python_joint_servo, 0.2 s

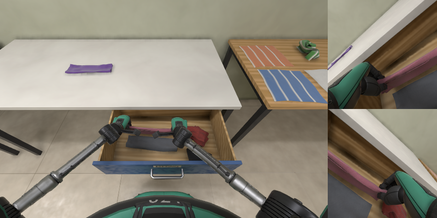R joints 12 16 -46 89 -19 -55 59, 463 -57 707, 13 -1 -99, 99 -2 13, 0, tips 16 40 125, 23 53 126, 3 49 127, -12 47 122, -28 49 109. L joints 9 33 -37 92 -3 -42 49, 478 193 705, 14 0 -99, -99 2 -14, 0, tips 15 -40 125, 21 -53 126, 3 -50 125, -13 -47 122, -28 -49 110. Torso joints 310. Base. Head 0 49. Camera 104 0 1359, 61 0 -79, 0 -100 0
right.servo_j([0.215, 0.286, -0.798, 1.547, -0.340, -0.952, 1.022])
right.gripper.move(0.000)
right.move_thumb(0.016, 0.040, 0.125)
right.move_index(0.023, 0.053, 0.126)
right.move_middle(0.003, 0.049, 0.127)
right.move_ring(-0.012, 0.047, 0.122)
right.move_little(-0.028, 0.049, 0.109)
left.servo_j([0.153, 0.578, -0.640, 1.609, -0.052, -0.728, 0.860])
left.gripper.move(0.000)
left.move_thumb(0.015, -0.040, 0.125)
left.move_index(0.021, -0.053, 0.126)
left.move_middle(0.003, -0.050, 0.125)
left.move_ring(-0.013, -0.047, 0.122)
left.move_little(-0.028, -0.049, 0.110)
torso.move(0.310)
base.move(0.000, 0.000, 0.000)
head.move(0.001, 0.850)

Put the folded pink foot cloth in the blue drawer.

right.servo_j([0.205, 0.275, -0.801, 1.502, -0.370, -0.913, 1.050])
right.move_thumb(0.021, 0.081, 0.101)
right.move_index(0.019, 0.030, 0.114)
right.move_middle(0.005, 0.036, 0.119)
left.servo_j([0.143, 0.561, -0.646, 1.567, -0.088, -0.690, 0.880])
left.move_thumb(0.021, -0.081, 0.101)
left.move_index(0.019, -0.027, 0.114)
left.move_middle(0.005, -0.039, 0.119)
